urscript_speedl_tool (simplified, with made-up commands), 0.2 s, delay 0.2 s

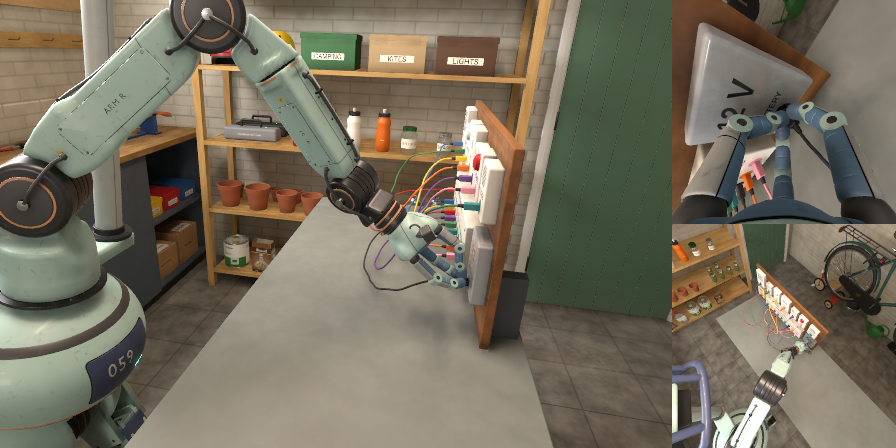R 235 374 718, 79 59 -18, -58 81 12, 1, tips 0 -1 142, 11 5 146, -11 4 146. Base. Camera 477, 1 36 93, 100 -3 0

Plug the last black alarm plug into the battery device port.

speedl(in_tool([0.001, 0.008, -0.009, 0.00, 0.00, 0.00]), a=5)
rq_move(245)
set_thumb([0.000, -0.027, 0.006])
set_index([0.046, 0.025, 0.015])
set_middle([-0.047, 0.020, 0.016])
set_base([0.000, 0.000, 0.00])
